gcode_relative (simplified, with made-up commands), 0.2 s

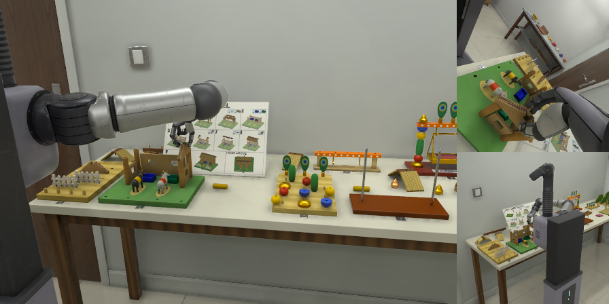R 498 -245 936, 3 2 -100, -2 100 2, 24, tips 12 21 104, 20 58 105, 5 58 105, -8 34 55. Base. Camera -631 -636 1296, 93 20 -32, 20 -98 -3

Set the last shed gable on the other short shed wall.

G91 G1 X1.5 Y13.4 Z21.2 A0.0 B0.2 C-3.3 S24.1
